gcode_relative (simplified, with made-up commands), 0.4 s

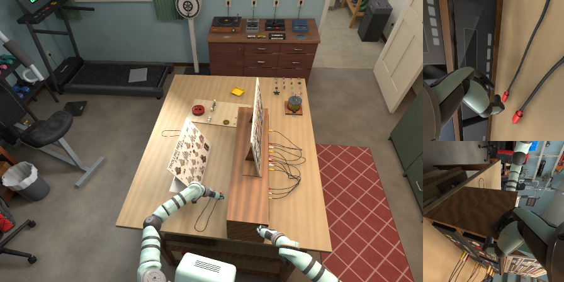R 498 -163 215, 70 0 -71, 1 100 0, 10, tips 15 24 91, 15 56 92, 5 36 63. L 692 149 36, 57 -5 -82, 8 100 0, 9, tips 15 -24 91, 14 -55 92, 5 -37 62. Base. Camera -7 -128 1413, 60 25 -76, 31 -95 -6

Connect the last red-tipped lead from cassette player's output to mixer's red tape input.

T1 G91 G1 X0.0 Y0.0 Z0.0 A0.0 B0.0 C0.0 S9.9
T2 G91 G1 X14.8 Y-3.7 Z0.5 A0.0 B0.1 C-3.1 S9.2
